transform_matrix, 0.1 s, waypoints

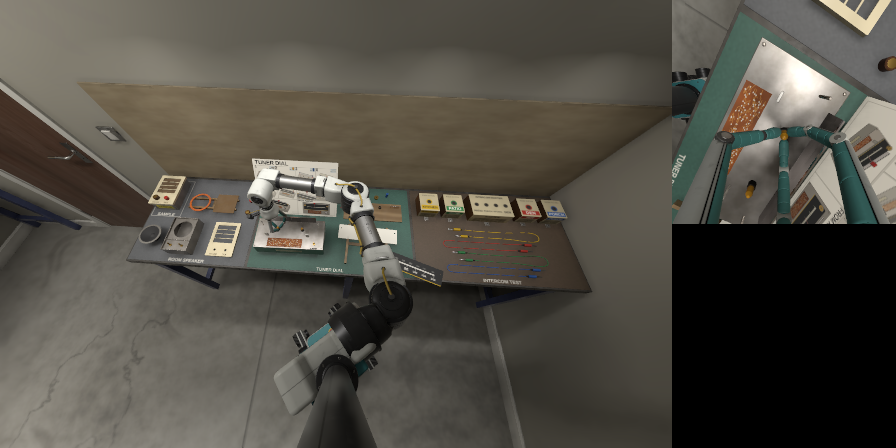R 609 -90 93, 0 0 -100, 79 -61 0, 10, tips 0 -12 200, 10 6 200, -10 5 200. Base. Head -35 62. Camera 36 -43 1080, 38 -26 -89, -57 -82 0
matrix: 0.614 0.789 0.002 0.609 0.789 -0.614 0.003 -0.090 0.004 -0.001 -1.000 0.093; gripper: 0.010; thumb: 0.000 -0.012 0.200; index: 0.010 0.006 0.200; middle: -0.010 0.005 0.200
base: 0.000 0.000 0.000
head: -0.606 1.084

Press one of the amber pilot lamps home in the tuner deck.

matrix: 0.614 0.790 0.013 0.610 0.790 -0.614 0.006 -0.090 0.013 0.006 -1.000 0.093; gripper: 0.000; thumb: 0.000 -0.008 0.199; index: 0.002 0.002 0.198; middle: -0.004 0.002 0.197
base: 0.000 0.000 -0.001
head: -0.603 1.085
